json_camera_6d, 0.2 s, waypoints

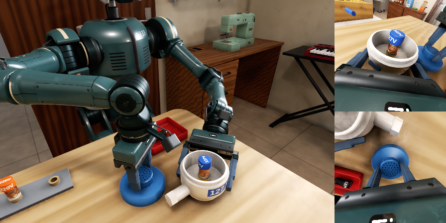R -60 148 466, 3 86 52, -34 49 -80, 51. L 85 155 470, -33 73 -60, -93 -16 32, 106. Base. Camera 401, -3 -86 -51
{"right": {"position": [-0.060, 0.148, 0.466], "rotation": [0.942, 0.151, -0.301, -0.335, 0.494, -0.802], "gripper": 0.051}, "left": {"position": [0.085, 0.155, 0.470], "rotation": [-0.140, -0.668, -0.731, -0.932, -0.161, 0.325], "gripper": 0.106}, "base": [0.000, 0.000, 0.000]}

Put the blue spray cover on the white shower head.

{"right": {"position": [-0.060, 0.143, 0.463], "rotation": [0.942, 0.150, -0.301, -0.335, 0.494, -0.802], "gripper": 0.041}, "left": {"position": [0.085, 0.156, 0.471], "rotation": [-0.140, -0.667, -0.731, -0.933, -0.159, 0.324], "gripper": 0.096}, "base": [0.000, 0.000, 0.000]}
